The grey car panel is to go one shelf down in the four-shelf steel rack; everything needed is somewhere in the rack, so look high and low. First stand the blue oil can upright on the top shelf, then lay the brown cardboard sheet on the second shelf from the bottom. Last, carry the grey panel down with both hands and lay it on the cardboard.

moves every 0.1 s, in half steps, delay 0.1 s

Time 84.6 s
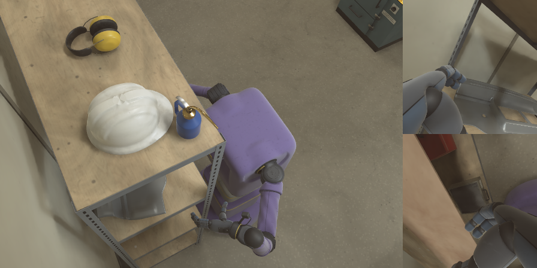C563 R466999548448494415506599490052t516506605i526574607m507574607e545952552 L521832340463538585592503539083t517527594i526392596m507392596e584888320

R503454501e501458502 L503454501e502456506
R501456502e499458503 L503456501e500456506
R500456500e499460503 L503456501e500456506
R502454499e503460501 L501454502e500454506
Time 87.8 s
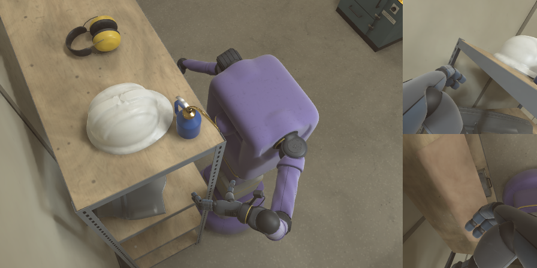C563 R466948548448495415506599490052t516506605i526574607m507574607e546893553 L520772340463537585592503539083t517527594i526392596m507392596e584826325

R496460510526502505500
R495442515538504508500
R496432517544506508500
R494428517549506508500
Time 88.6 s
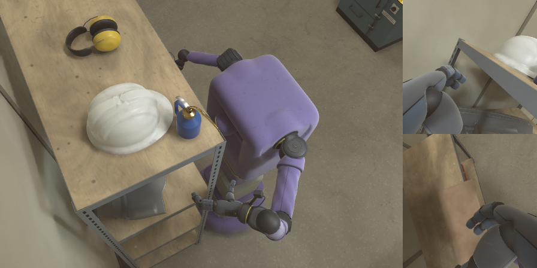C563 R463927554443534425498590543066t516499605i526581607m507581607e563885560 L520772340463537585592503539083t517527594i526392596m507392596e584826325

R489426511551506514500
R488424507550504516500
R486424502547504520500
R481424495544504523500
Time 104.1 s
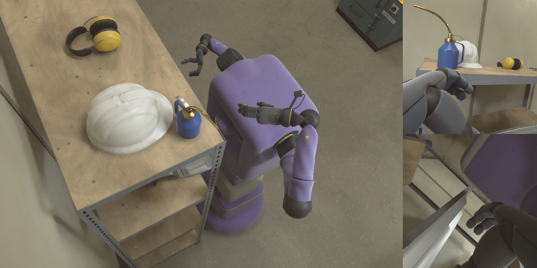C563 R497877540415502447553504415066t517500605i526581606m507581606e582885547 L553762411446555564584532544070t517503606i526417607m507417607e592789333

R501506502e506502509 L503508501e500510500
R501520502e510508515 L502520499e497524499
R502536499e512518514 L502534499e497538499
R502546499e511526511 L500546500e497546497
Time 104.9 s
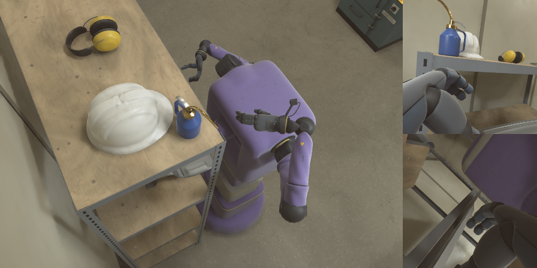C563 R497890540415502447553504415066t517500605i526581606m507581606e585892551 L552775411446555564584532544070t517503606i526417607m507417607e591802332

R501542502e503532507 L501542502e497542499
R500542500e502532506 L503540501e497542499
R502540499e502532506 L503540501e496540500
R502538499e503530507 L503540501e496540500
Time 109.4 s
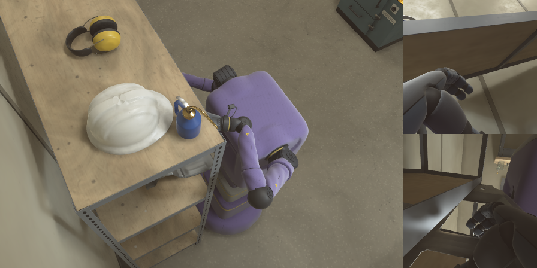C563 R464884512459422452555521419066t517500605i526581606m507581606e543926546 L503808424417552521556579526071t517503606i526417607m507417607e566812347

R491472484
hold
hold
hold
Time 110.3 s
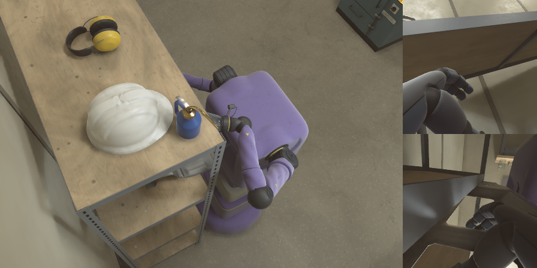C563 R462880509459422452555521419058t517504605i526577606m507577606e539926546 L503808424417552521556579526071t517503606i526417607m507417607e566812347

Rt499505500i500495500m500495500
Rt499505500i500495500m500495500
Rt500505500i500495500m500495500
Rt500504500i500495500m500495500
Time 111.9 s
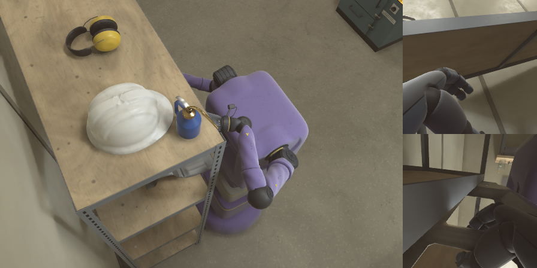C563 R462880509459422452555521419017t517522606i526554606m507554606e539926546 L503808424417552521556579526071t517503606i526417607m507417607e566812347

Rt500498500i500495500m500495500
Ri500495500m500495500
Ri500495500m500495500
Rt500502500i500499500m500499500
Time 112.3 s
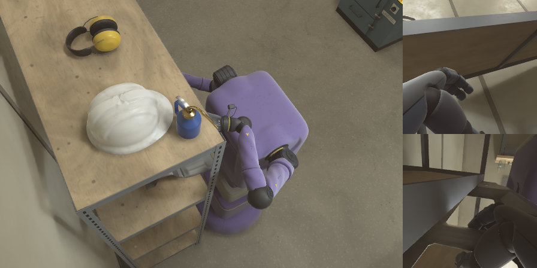C563 R462880509459422452555521419013t517520606i526548607m507548607e539926546 L503808424417552521556579526071t517503606i526417607m507417607e566812347

Rt501516497i500492496m500496498
Rt502524493i500488493m500494497
R502494499t502517495i500490494m500496497
R495474493505500491500t502514495i500489494m500496498
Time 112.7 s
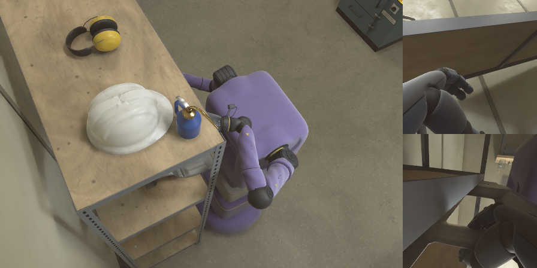C563 R462879510460422452555521419000t517531603i526543605m507543605e539926546 L503808424417552521556579526071t517503606i526417607m507417607e566812347

R487452488508500482500t502512496i500489493m500496498
R483426485512500476500t503516493i500489493
R482414483515500472500t503519491i500487492m500495498
R477412481515500472500t504521489i500485490m500495497
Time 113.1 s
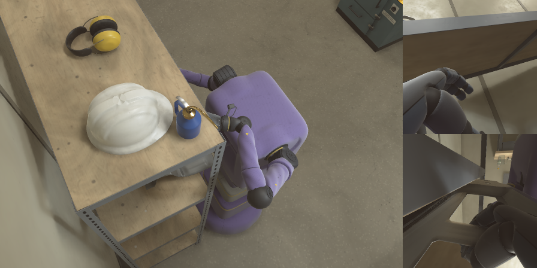C563 R458871507451430448558519420000t517535602i526542603m507542603e536923551 L502808424417552521556579526071t517503606i526417607m507417607e566812347

R471410477513500473500t504522489m500494497
R469414476511500474500t504523488i500482489m500492496
R466420475511500474500m500492497
R464426476511500474500
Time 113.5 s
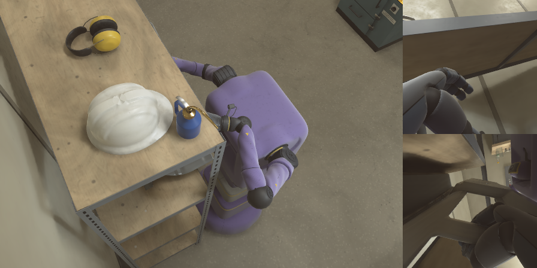C563 R451855504440445443560515422000t517536601i526541603m507541603e526912563 L502808424417552521556579526071t517503606i526417607m507417607e566812346

R462428476511500474500t504523488i500482489m500492497
R458432476512500476500m500492496
R455436473512500476500
R452438472509500475500
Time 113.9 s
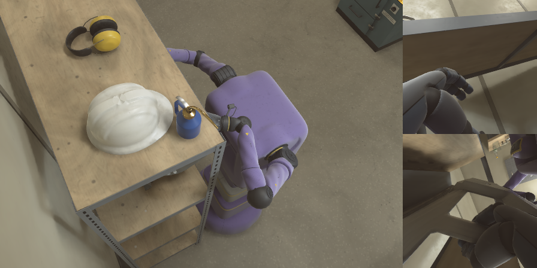C563 R441842499432460439562512423000t517536601i526540604m507540604e514895572 L502808424417552521556579526071t517503606i526417607m507417607e567812346

R451442470509500475500
R455448473508500477500
R463456478508500482500
R481468490
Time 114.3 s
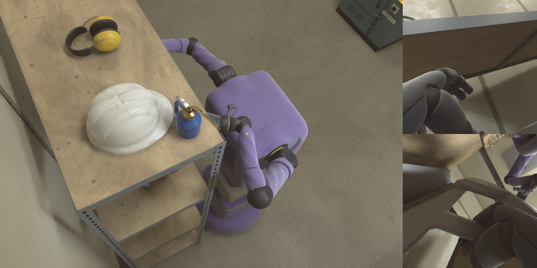C563 R430833493427475436564508424000t517536601i526540604m507540604e503874575 L502808424417552521556579526071t517503606i526417607m507417607e567812346

hold
hold
hold
L494514491497498499500
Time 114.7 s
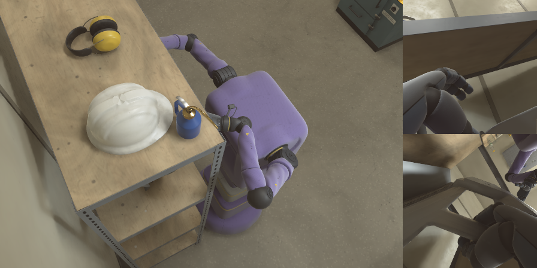C563 R428831492427477436564507424000t517536601i526540604m507540604e501866576 L502808424417552521556579526071t517503606i526417607m507417607e567812347

R503492501500500496500 L482530483496496500500
L476538479496496500500
L477540481497496497500
R504492500 L477540481497496497500
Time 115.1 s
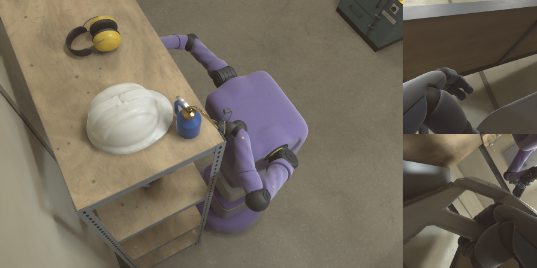C563 R428831492426477436564507423000t517536601i526540604m507540604e501866576 L498814420417553518556579525071t517503606i526417607m507417607e565816345

L477540481496496500500e491522493
L476540484e491524493
L477540486500498500500
L479534487
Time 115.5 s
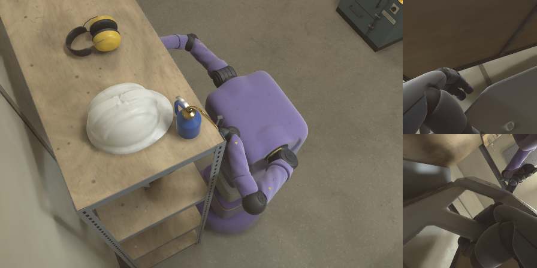C563 R428831492426477436564507423000t517536601i526540604m507540604e501866576 L492824417417554515556579525071t517503606i526417607m507417607e562820344

L485526491
L493514494
hold
hold
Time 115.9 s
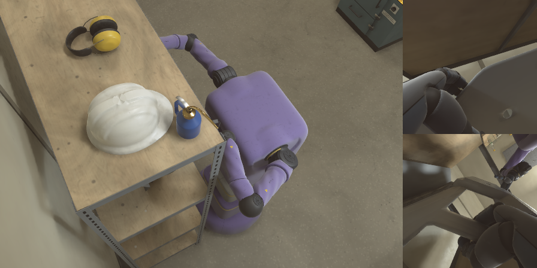C563 R428831492426477436564507423000t517536601i526540604m507540604e501866576 L488829415417554514556579525071t517503606i526417607m507417607e560825343

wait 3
L506496500
L509496501
hold
Ri500482487m500491495
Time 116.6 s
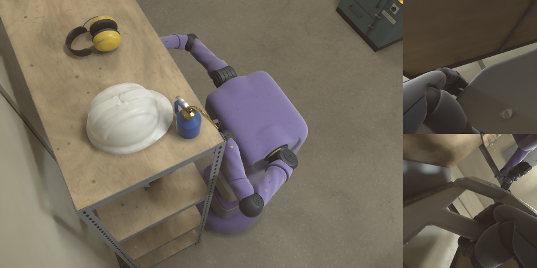C563 R428831492426477436564507423000t517536601i526540604m507540604e501866576 L489829415417554514556579525071t517503606i526417607m507417607e560825343

L504496498
Lt500495500i500504500m500504500
hold
Lt500495500i500504500m500504500
Lt500496500i500504500m500504500
Lt500495500i500504500m500504500
Li500505500m500505500
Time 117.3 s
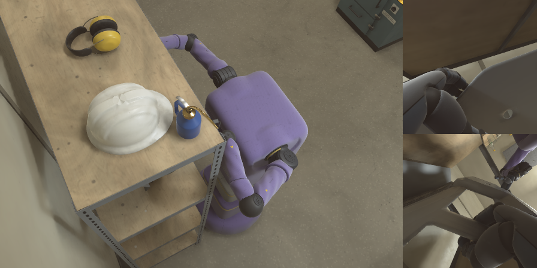C563 R428831492426477436564507423000t517536601i526540603m507540603e501866576 L489829415417554514556579525061t517497606i526421607m507421607e560825342

Lt500496500i500505500m500505500
Lt500496500i500505500m500505500
Lt500496500i500505500m500505500
Lt500496500i500505500m500505500
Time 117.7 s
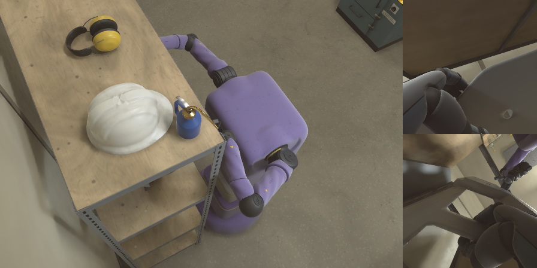C563 R428831492426477436564507423000t517536601i526540603m507540603e501866576 L489829415417554514556579525050t517493606i526427607m507427607e560825342

Lt500496500i500505500m500505500
Lt500496500i500505500m500505500
Lt500496500i500505500m500505500
Lt500496500i500506500m500506500
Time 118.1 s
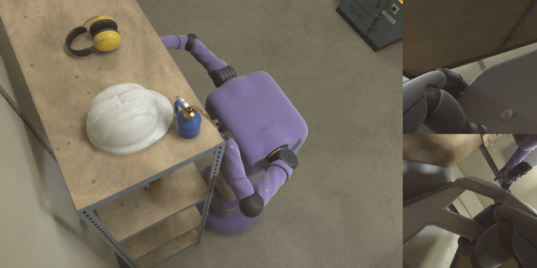C563 R428831492426477436564507423000t517536601i526540603m507540603e501866576 L489829415417554514556579525040t517488606i526433607m507433607e560825342

Lt500496500i500506500m500506500
Lt500496500i500506500m500506500
Lt500496500i500506500m500506500
Lt500496500i500506500m500506500
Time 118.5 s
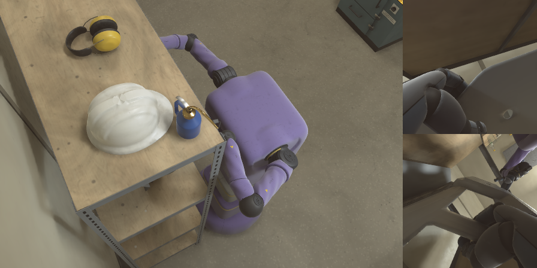C563 R428831492426477436564507423000t517536601i526540603m507540603e501866576 L489829415417554514556579525029t517484606i526440607m507440607e560825342

Lt500495500i500506500m500506500
Rt504523489 Lt500495500i500506500m500506500
Lt500495500i500506500m500506500
Lt500495500i500506500m500506500
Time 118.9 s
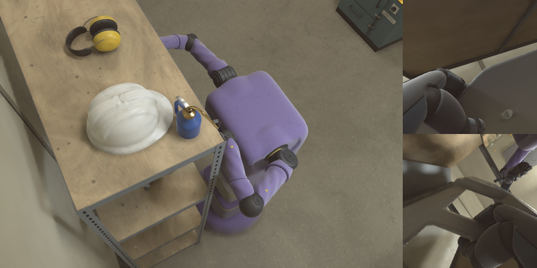C563 R428831492426477436564507423000t517536602i526540603m507540603e501866576 L489829415417554514556579525017t517479606i526447607m507447607e560825342

Lt500495500m500506500
Lt500495499i500500499m500506499
Lt500494500i500499499m500505499
Lt500495500
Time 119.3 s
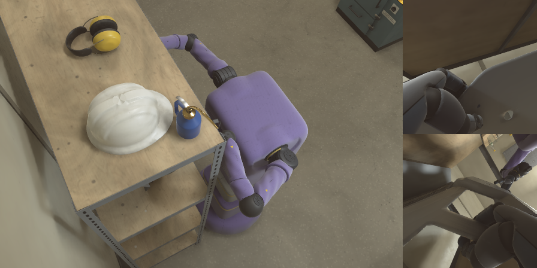C563 R428831492426477436564508423000t517536602i526540603m507540603e501866576 L489828415417554514556579525007t517473606i526451607m507451607e560825342

Lt500496500
Lt500495500
Lt500495500
Li500501499m500503499
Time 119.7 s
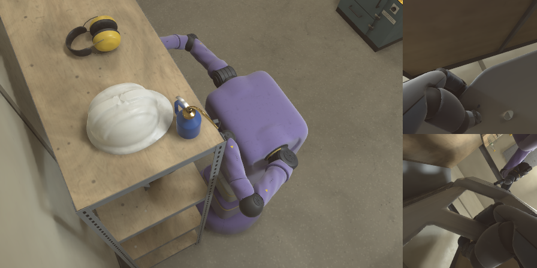C563 R428831492426477436564508423000t517536602i526540603m507540603e501866576 L489828415417554514556579525001t517468606i526451607m507451607e560825342

Lt501488495i500511495m500506497
Lt503476487i500520489m500512494
Lt505467479i500526483m500515492
hold
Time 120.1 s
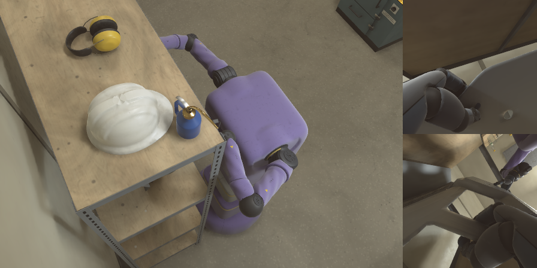C563 R428831492426477436564508423000t517536602i526540603m507540603e501866576 L488829415417555514556579526000t518465605i526453607m507453607e560825342

L501494497t504469481m500515493
L497490497m500515492
L498490496
hold
hold
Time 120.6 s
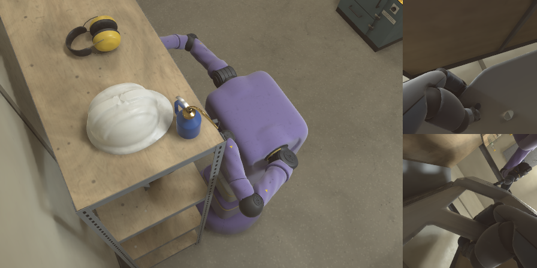C563 R428831492426477436564507423000t517536602i526540603m507540603e501866576 L488828415418555515557578526000t518465605i526454606m507454606e560825343

R520486507504498488500 L514480503498498496500
R536476514507498480500 L526466511501496491500e510462513
R550468521510498477500 L542452518502494488500
R557464522513496473500 L551446518501492487500
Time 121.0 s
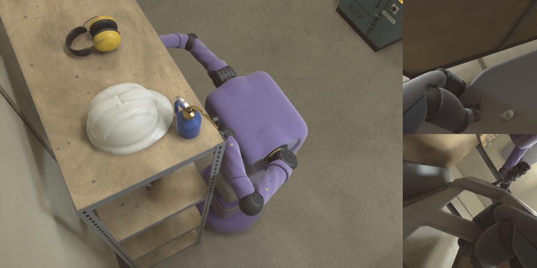C563 R430829494425483436564505424000t517536602i526540603m507540603e502866577 L489826416420558513559576527000t518466605i526454606m507454606e561822344

R560462521514496471500t504524487i500482488m500490495 L550442516500492485500t504466480i500522486m500512494
R559460523514498471500 L548442517501492482500
R557460524514498471500 L546446518504492479500
R558460526513498473500 L544450517506494478500e516460528
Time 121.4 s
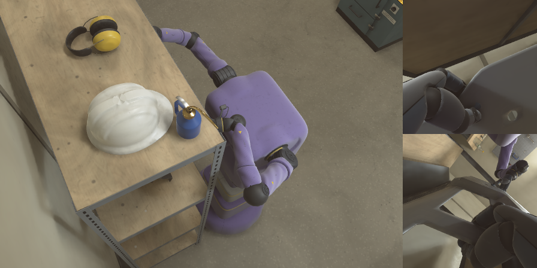C563 R440823498425502434566500425000t517536602i526539604m507539604e503864578 L499816420427568510567567532000t518467605i526454607m507454607e564811350

R557460522508498477500t504526486m500491495 L542458513508496477500e515468522
R550462516506498483500i500482487 L539468510510498477500i500524483m500514492e509478516
R539464512503500486500 L535480505512502476500e502490510
R528474506503500486500i500481487 L527488502512502478500e500496506
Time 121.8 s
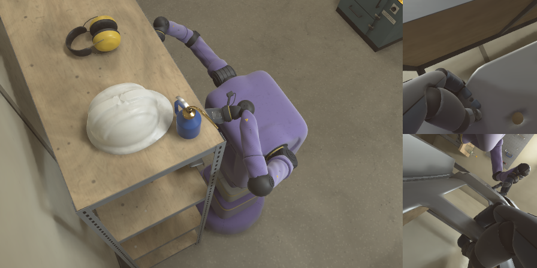C563 R451819503428518433567497426000t517537602i526539604m507539604e503862578 L507807424441579513577551539000t519466605i526453607m507453607e567803355

R526478505 L522492502512502478500e498498505
R527476508499500492500 L525492503513502479500t502469481
R532476511499500492500m500490495 L528492504515502479500
R534480510501500491500 L529494503514502477500
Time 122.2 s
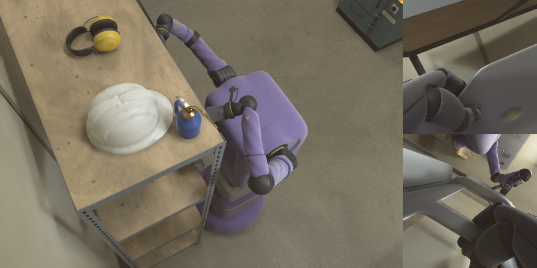C563 R455818504429522433568495427000t517537602i526539604m507540604e504863578 L512805425455587522584533543000t519465605i526453607m507454607e567802357

R533482508 L529496501514502477500
R533484506 L528498499514502477500
R531486507 L528500499514502477500
R531488507 L528502499514502475500
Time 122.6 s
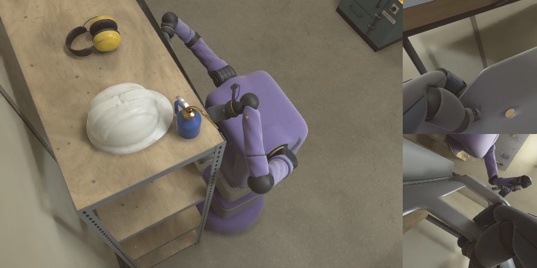C563 R461817506429523433568495427000t517537602i526540604m507540604e504865578 L517805427471590532589513545000t518465605i526454607m507454607e566802357

R533490506498500494500 L529504501514500475500e506498498
R535492507497500497500 L530506501514500475500e515492494
R537492506 L532506500514500477500e510498494
R535492507 L532506498514500477500e498506494
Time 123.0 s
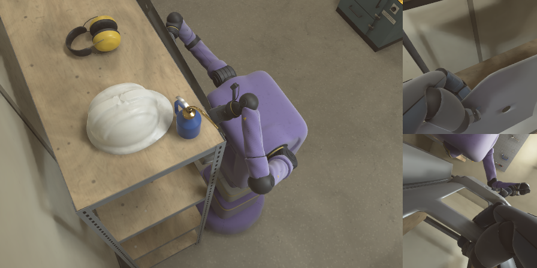C563 R467818507429522433568495427000t517537602i526540604m507540604e504869577 L522806428488590542589492544000t518466605i526455606m507454606e567802357

R531490507498502494500 L528506499512500478500e492508497
R524490505 L521504498508500482500
R514490503498500494500 L514502497504498490500
Lt503467480i500522485m500511494
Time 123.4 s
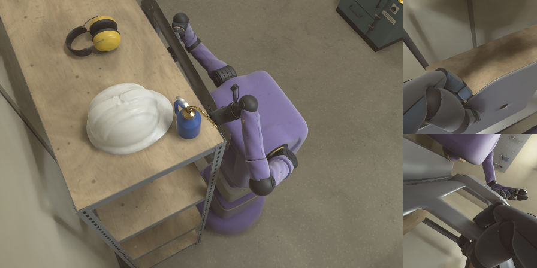C563 R473819508429520433568496427000t517537602i526540604m507540604e505873577 L528807429502587549587475542000t517467605i526455606m507455606e567803356

hold
hold
R504506500 L507520495501500497500
R506530498 L506542493503500497500
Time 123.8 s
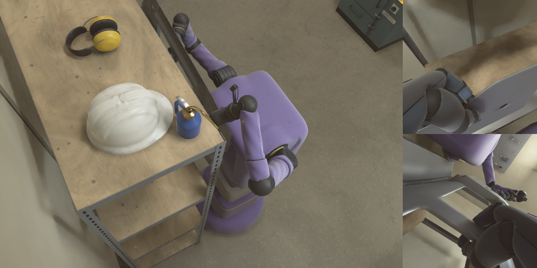C563 R474819508429520432568496427000t517537602i526540604m507540604e505874577 L528807429503587550587473542000t517467605i526455606m507455606e567803356

R506550498e519552494 L505562491504498494500
R506558498501502491500e522558491 L506570489506498493500
R507564497e524564486 L507578491506498493500
R506564498e530566483 L506576489505498496500
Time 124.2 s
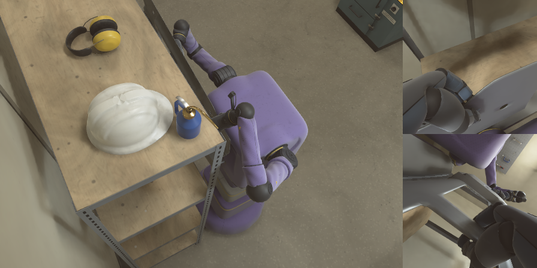C563 R474831508429521433568495427000t517537602i526540604m507540604e508885574 L528819428506585552586469541000t517467605i526455606m507455606e565809350

R506562498 L506576489505498496500
R506564498501500491500 L507578491506498493500
R506566498 L506576489
R506568498501500491500 L506578489505500496500
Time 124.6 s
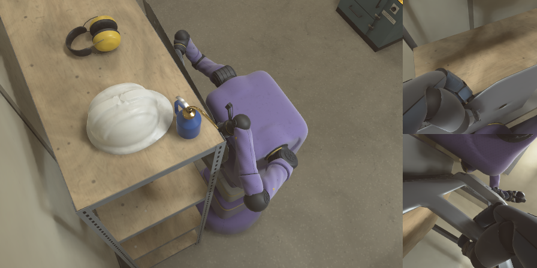C563 R475847507429521433568495427000t517537602i526540604m507540604e515900569 L528836427508583555585465540000t517467605i526455606m507455606e564818344

R503566497 L507582491506498493500
R503564497501500491500 L504580490508498493500
R501564497 L504578490508498493500
R501566497 L504580488507498491500
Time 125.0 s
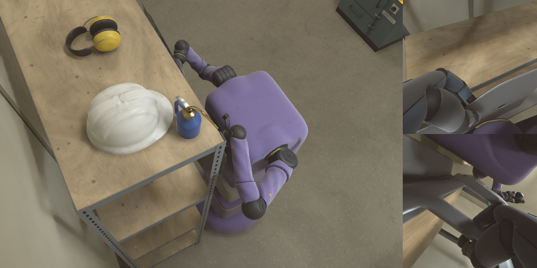C563 R475864506429523433568495427000t517537602i526540604m507540604e526913562 L528852426510581558584462539000t517467605i526455606m507455606e563827340

R499566498 L502578488507498491500e501550482
R499566498 L502578488507498491500
R500564500499498492500 L503576490508498493500
R503566501 L505578491506496493500
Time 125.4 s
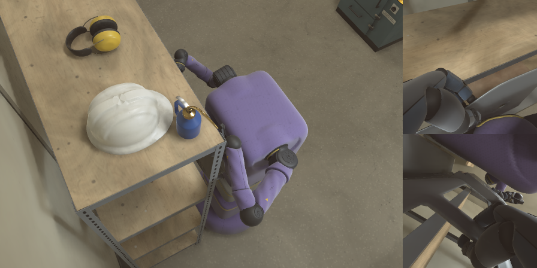C563 R474881505429523433568494427000t517537602i526540604m507540604e537921554 L527869425514578562581456538000t517467605i526455606m507455606e562838336

R505566502501500491500 L506578493506496493500
R505564502 L506578493506498493500
R505564502e529512475 L508578493507498495500
R503564501 L508578493507496495500
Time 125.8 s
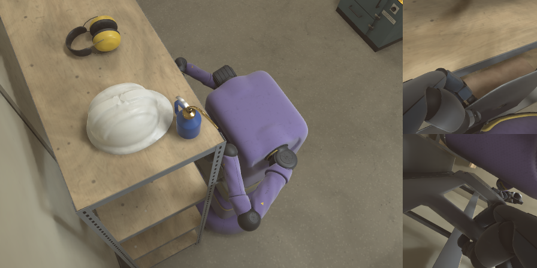C563 R474898505430525433568494427000t517537602i526540604m507540604e547925548 L527885425515575564579452537000t517468605i526455606m507455606e562850334

R503564501 L507578491
R503564501 L507578491505496496500
R503564503500498494500e521492509 L506578493506498498500e519556494
R503564501e516490519 L505578491506498498500t503465479i500521486m500510495e522554495
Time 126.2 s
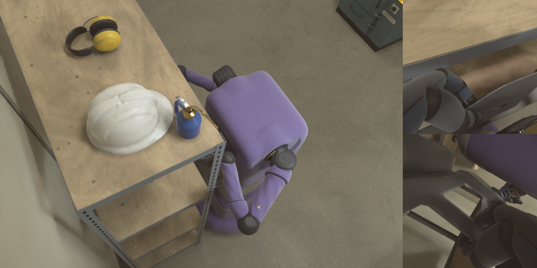C563 R473915504430525433567493426000t517537602i526540604m507540604e554927541 L527902425515573567578450537000t517468605i526455606m507455606e564863333

R500560500500498494500 L503576490504496498500e523552497
R497560497e498496512 L499578487504496500500e527552498
R489556494500498494500e489492520 L496576484504496505500e532552498
R486554493e479498513 L491572484504494509500e534552499
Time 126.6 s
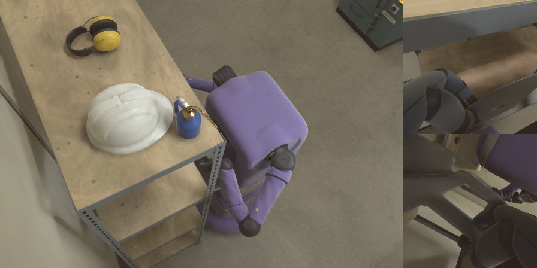C563 R472931504430526433568493427000t517537602i526540604m507540604e557926542 L526919424513572568579451537000t517467605i526455606m507455606e567874333

R484544493 L492560486505494511500e532542500
R489530494 L494548485504494509500e528532499
R494506496 L499526487e517518500
L505510491e508506499
